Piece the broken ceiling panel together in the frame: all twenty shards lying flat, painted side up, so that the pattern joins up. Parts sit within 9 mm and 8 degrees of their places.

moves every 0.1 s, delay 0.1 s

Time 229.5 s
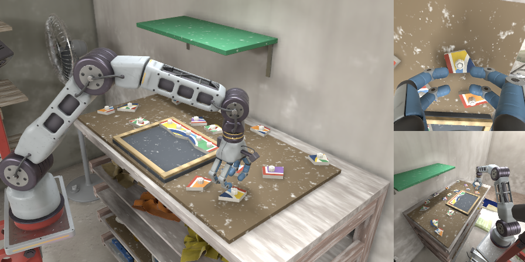C527 R526659480500600500429500429035t518475630i518526630m482525631r482475631e435577492

hold
R500500500
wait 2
R500504501t500503500i500497500m500496499r500504499
R499509501t500505500i500495500m500494499r500505499
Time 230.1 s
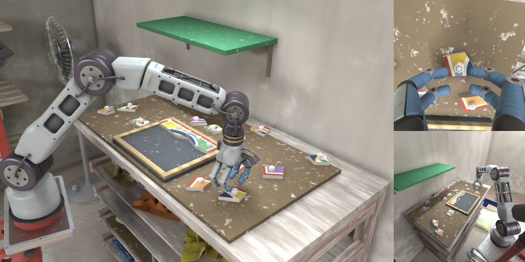C527 R526660480500600500429500429035t518475630i518525630m482525631r482475631e435577492

R499513501m500495500r500505500
R500512500t500503500i500495500m500495500r500505500
R500509500t500502500i500495500m500495500r500505500
R500505500t500502500i500495500m500495500r500505500
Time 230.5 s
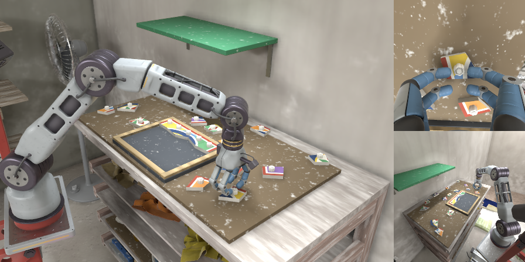C527 R526665480500600500429500429024t518480630i518520630m482519631r482481631e436578492

Rt500503500i500495500m500495500r500505500
Rt500503500i500495500m500495500r500505500
Rt500504500i500495500m500495500r500505500
Rt500499500i500501500m500495500r500505500
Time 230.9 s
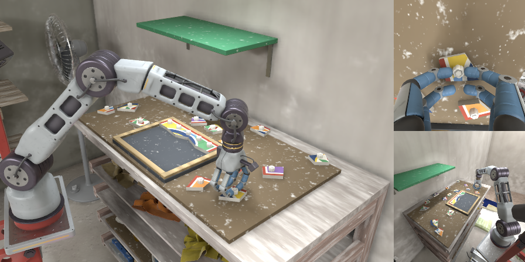C527 R526666480500600500429500429017t518482631i518515631m482513631r482487630e436578492

Ri500501500m500495500r500505500
Rm500495500r500505500
Rm500495500r500505500
Rt500503499i500498499m500499499r500501499
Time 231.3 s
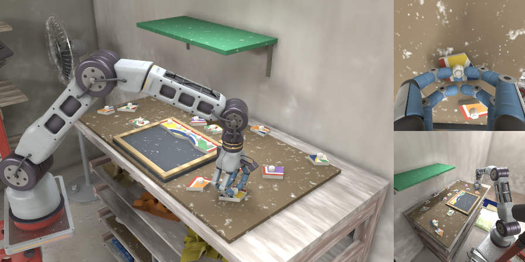C527 R526666480500600500429500429019t518481631i518516631m482508631r482492631e436578492

Rt500507497i500492496m500494496r500506496
Rt500511495i500486492m500489492r500511492
Rt500512495i500483491m500486491r500514491
hold
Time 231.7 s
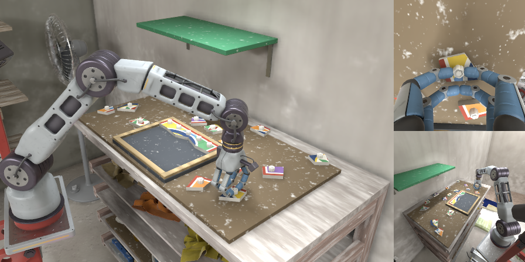C527 R526666480500600500429500429014t518484630i518515630m482506629r482494629e436578492

Ri500483491
R500497500
R500491500t500510494
R497482504500498500500
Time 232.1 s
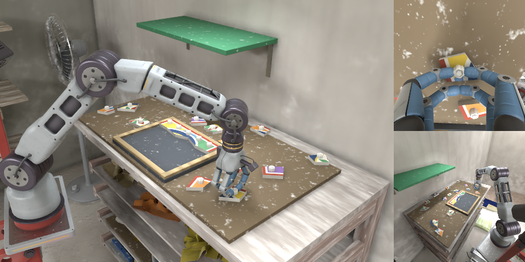C527 R526665480500600500429500429014t518485630i518515631m482506629r482494629e436577492

R492473511500496500500
R483471524500492500500
R473477538500488500500
R465486549500484500500
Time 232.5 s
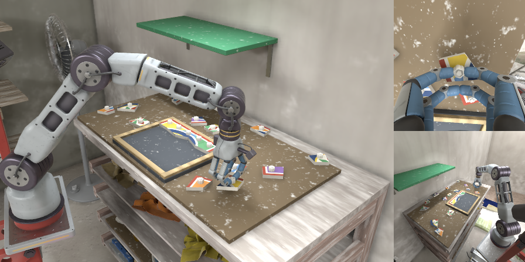C527 R521655486500600500435500424014t518485630i518515631m482506629r482494629e428571496

R462492552500481500500
R461496552501480500500
R462496551501479501500
R462496551501478501500
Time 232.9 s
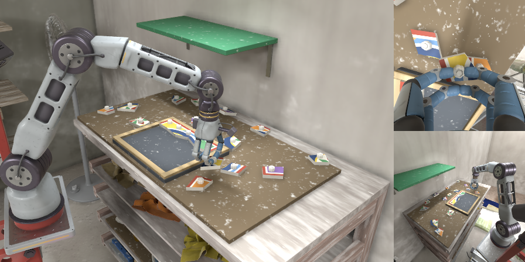C527 R506652507501600500457500410014t518485630i518515631m482506629r482494629e414562504

R463496551500477500500
R463496551500477500500
R463496550500477501500
R464496550501477501500
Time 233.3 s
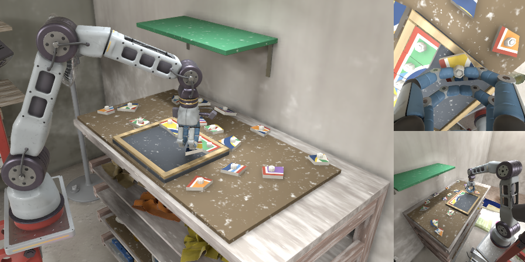C527 R491651528500600499488499401014t518485630i518515631m482506629r482494629e402557510

R464496550501477501500
R464497551501478500500
R464498551501479500500
R464499551501480500500
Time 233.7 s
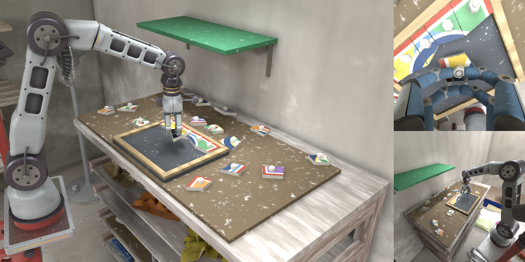C527 R476650549501600500519500402014t518485630i518515631m482506629r482494629e393555514

R465503551500481501500
R468507547500484501500
R473513540500488501500
R481516528501492500500
